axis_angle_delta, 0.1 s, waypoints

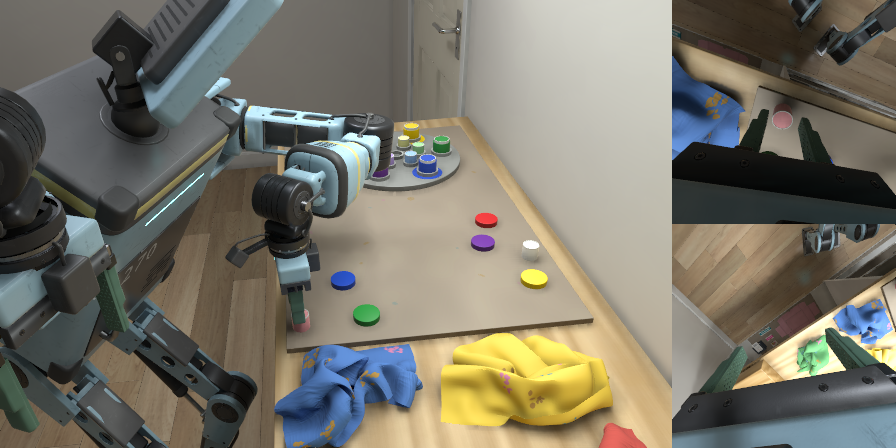R 342 -403 1125, 0 0 -100, 0 100 0, 110. L 362 6 858, 0 1 -100, -50 87 1, 43. Base. Camera 700 -668 1484, -30 79 -53, 95 32 -6

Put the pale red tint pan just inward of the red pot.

right position: 0.0 0.0 0.0
left position: 0.2 0.0 -0.8; rotation: 0.01 0.40 0.92 0.2
base: 0.0 0.0 0.0
